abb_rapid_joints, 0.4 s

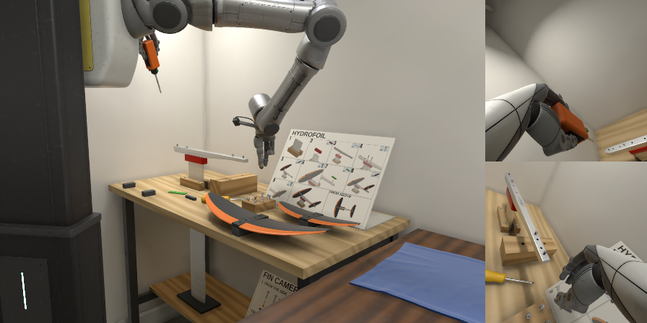R joints 39 86 -95 115 -11 -36 113, 496 -431 154, 5 -1 -100, 100 -6 5, 23, tips 15 31 134, 26 69 135, 7 70 135, -11 43 72. L joints 116 59 -113 128 29 -48 103, 638 30 554, 38 -10 -92, -82 43 -39, 36, tips 14 -23 134, 25 -74 135, 7 -75 135, -11 -68 131. Torso joints 893. Base. Camera -829 -554 391, 97 14 -17, 15 -99 0
T_ROB_R: MoveAbsJ [39.0,85.8,-94.7,115.1,-11.2,-36.3,113.1], vmax, fine, tool0;
T_ROB_R: g_MoveTo 22.9;
T_ROB_R: Set_thumb [15.3,30.6,133.9];
T_ROB_R: Set_index [25.8,69.2,135.4];
T_ROB_R: Set_middle [6.7,70.3,135.0];
T_ROB_R: Set_ring [-10.8,43.3,71.5];
T_ROB_L: MoveAbsJ [116.2,58.8,-112.9,127.9,28.9,-48.1,102.5], vmax, fine, tool0;
T_ROB_L: g_MoveTo 35.8;
T_ROB_L: Set_thumb [14.0,-22.5,134.2];
T_ROB_L: Set_index [24.9,-74.0,135.0];
T_ROB_L: Set_middle [7.0,-75.2,135.0];
T_ROB_L: Set_ring [-11.3,-68.1,130.6];
Set_torso [892.8];
Set_base [0.0,0.0,0.0];

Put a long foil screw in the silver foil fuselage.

T_ROB_R: MoveAbsJ [28.7,82.9,-88.3,104.2,-25.5,-26.2,119.4], vmax, fine, tool0;
T_ROB_R: g_MoveTo 18.3;
T_ROB_R: Set_thumb [15.5,32.2,134.6];
T_ROB_R: Set_index [26.1,69.7,135.4];
T_ROB_R: Set_middle [6.7,69.4,135.0];
T_ROB_R: Set_ring [-10.8,43.5,70.9];
T_ROB_L: MoveAbsJ [116.2,59.0,-112.9,128.0,28.9,-48.0,102.5], vmax, fine, tool0;
T_ROB_L: g_MoveTo 21.2;
T_ROB_L: Set_thumb [14.9,-60.4,121.2];
T_ROB_L: Set_index [23.6,-56.1,129.3];
T_ROB_L: Set_middle [6.5,-61.0,129.9];
T_ROB_L: Set_ring [-11.0,-66.4,130.1];
Set_base [0.1,-0.1,0.0];
